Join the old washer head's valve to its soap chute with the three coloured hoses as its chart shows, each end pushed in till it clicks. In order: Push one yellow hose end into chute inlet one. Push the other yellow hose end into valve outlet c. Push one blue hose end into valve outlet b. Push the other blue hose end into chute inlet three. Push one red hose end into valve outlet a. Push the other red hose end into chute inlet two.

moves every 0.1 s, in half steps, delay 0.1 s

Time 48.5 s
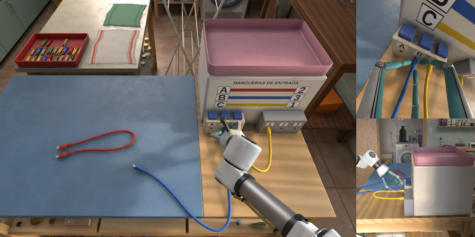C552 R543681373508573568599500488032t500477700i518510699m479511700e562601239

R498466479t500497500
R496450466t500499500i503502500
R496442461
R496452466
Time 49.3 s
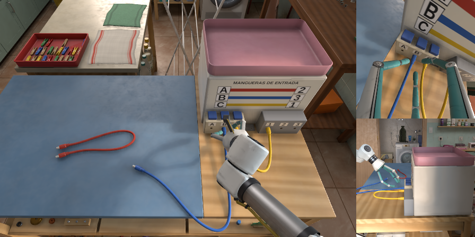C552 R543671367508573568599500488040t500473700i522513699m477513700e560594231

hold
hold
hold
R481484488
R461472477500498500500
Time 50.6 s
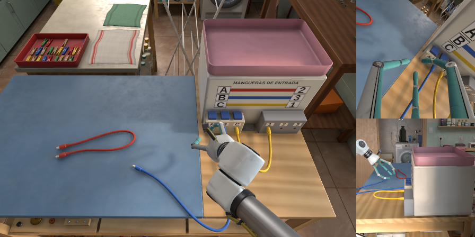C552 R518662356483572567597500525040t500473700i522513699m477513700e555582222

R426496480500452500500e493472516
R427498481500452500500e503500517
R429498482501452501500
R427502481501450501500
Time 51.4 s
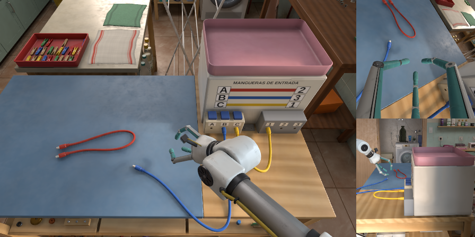C552 R493663349451571550571499570040t500473700i522513699m477513700e558587228

R420516480500452500500
R417522480500452500500
R414530477499452501500
R414538477499456501500
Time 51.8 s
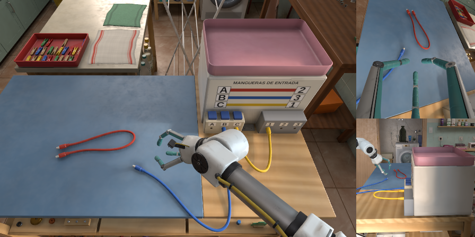C552 R478666344438571532546499589040t500473700i522513699m477513700e562599240

R422542478500466500500
R431540479501478501500
R454528484
hold
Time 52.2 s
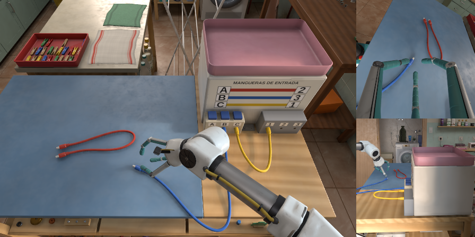C552 R465673340432571520528500596040t500473700i522513699m477513700e562606249

hold
hold
hold
R495516506
R490532513
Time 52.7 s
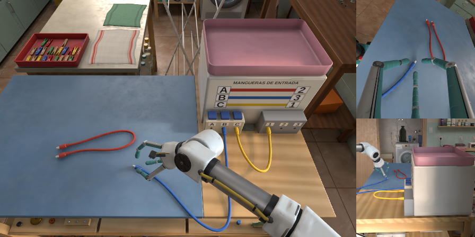C552 R463674339432570519527500596040t500473700i522513699m477513700e562607250

R490546513499502499500
R492546509
R494538503
R497532500
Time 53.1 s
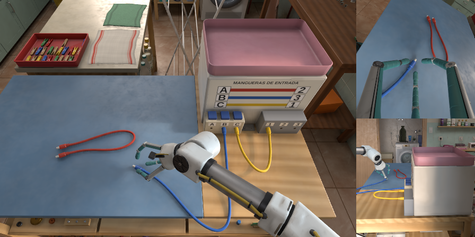C552 R462682342432571519528500596040t500473700i522513699m477513700e562610254

R499526499
R499524499t500503500i498499500m503499500
R498524496t500505499i496497499m504498499
R496526496t500512497i486492496m510493497
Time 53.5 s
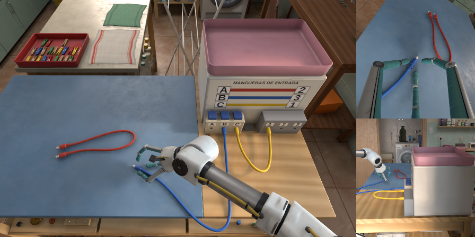C552 R462686342432571520528500596036t500474700i522513699m482512698e562611254

R494522495t500522493i474485491m519486493
R493514493t500525491i470483487m522483490
Rt500493503i508504504m484505506
Rt500498502i501500502m493500504
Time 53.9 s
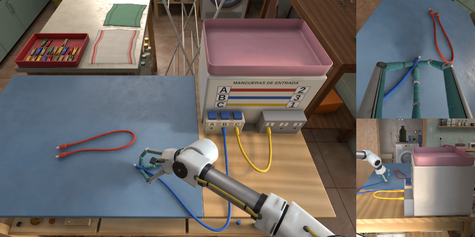C552 R462689342432571520528500596009t500486697i511507696m498506694e562612255

Rt500503500i498496500m497497502
Rt500507498i492495498m500495501
Rt500509498i491494497m501494500
Rt500509498i490493497m502494499
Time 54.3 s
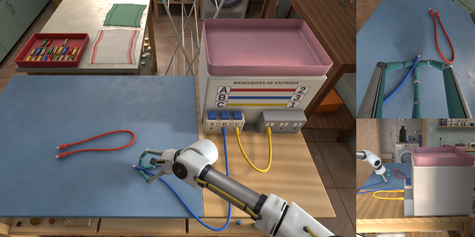C552 R462689342432571520528500596010t500484698i510507698m498506695e562612255

Rt500511497i490492496m504493498
Rt500512496i489491495m505492497
Rt500513496i489490495m507491497
Ri487489494m508490496
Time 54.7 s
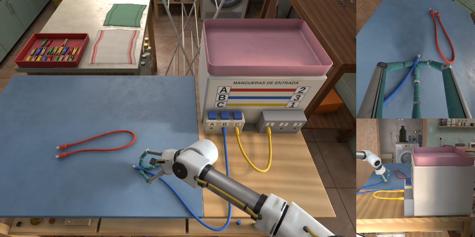C552 R462689341432571520528500596009t500485698i509508698m499506695e562612255

Rt500514495i486488493m509490495
Rt500516495i485487493m510489495
Ri484486493m511488494
Rt500518494i481487491m513488493
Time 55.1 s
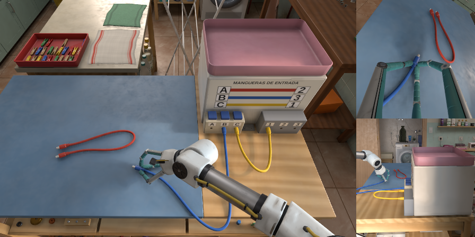C552 R462689341432571520528500596008t500485698i509507697m500505695e562612255

Rt500520493i479486490m514487492
Rt500521493i478485490m515486492
Ri477484489m516485491
Rt500523492i476483488m518485490
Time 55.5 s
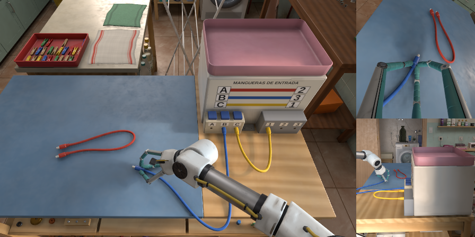C552 R462689341432571520528500596007t500486698i508507697m500505695e562612255

Rt500524491i475483487m519484489
Rt500525491i474482486m520483488
R501492499t500526490i473481485m521483487
R511472500t500527489i471480484m523482486
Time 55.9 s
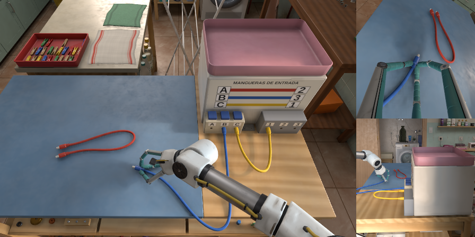C552 R462689341432571520528500596007t500486698i507507698m500505695e562612255

R527446501501502499500t500528489i470480483m524481485
R545420501501508499500t500525490i473481485m521483487
R565412501500514500500
R584412505500520500500
